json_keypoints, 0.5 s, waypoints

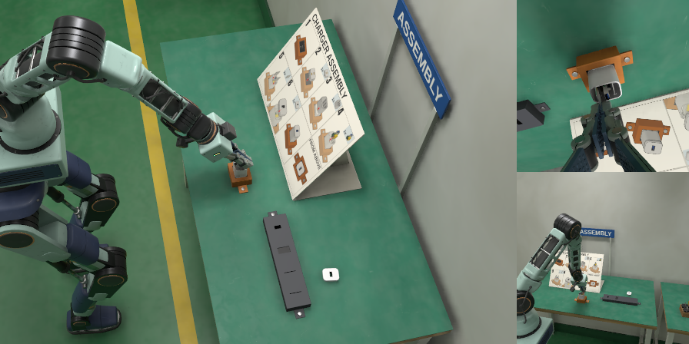R 536 -116 89, 53 0 -85, 0 100 0, 0. Base. Camera 311 -1009 1508, 15 51 -85, 97 -22 4
{"arm": {"points": [472.2, -116.3, 190.5, 536.1, -126.3, 89.0, 536.2, -106.3, 89.0]}, "base": [0.0, 0.0, 0.000]}

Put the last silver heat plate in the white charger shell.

{"arm": {"points": [472.2, -116.2, 186.2, 536.0, -126.2, 84.6, 536.1, -106.1, 84.7]}}
